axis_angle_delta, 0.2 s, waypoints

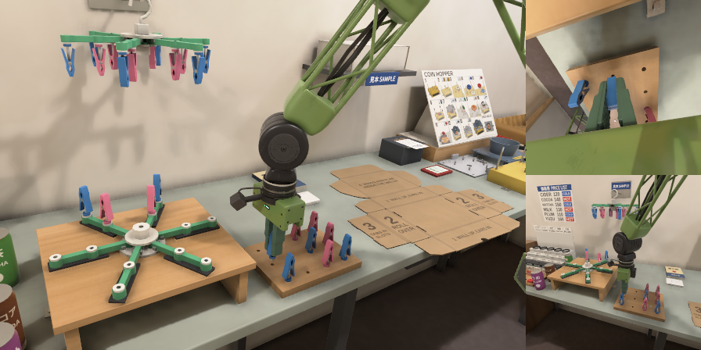R 774 57 44, 0 0 -100, 63 -78 0, 12. Base. Camera 751 712 497, 8 -92 -40, -99 -11 7

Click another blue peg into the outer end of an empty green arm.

position: 2.0 0.9 4.2; rotation: -0.11 0.15 0.98 0.4; gripper: 0.0
base: 0.0 0.0 0.0
